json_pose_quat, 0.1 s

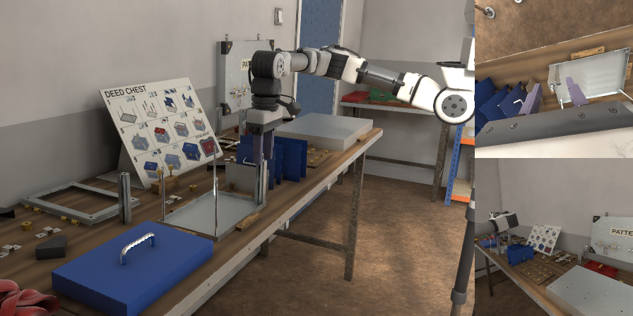R 688 315 134, 1 0 -100, 15 99 0, 48. Base. Camera 385 1348 445, 32 -90 -28, -94 -34 2
{"arm": {"position": [0.688, 0.315, 0.134], "rotation": [0.004, 0.078, 0.997, 0.001], "gripper": 0.048}, "base": [0.000, 0.000, 0.000]}

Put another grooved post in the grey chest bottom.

{"arm": {"position": [0.692, 0.309, 0.163], "rotation": [-0.003, 0.054, 0.999, -0.001]}}
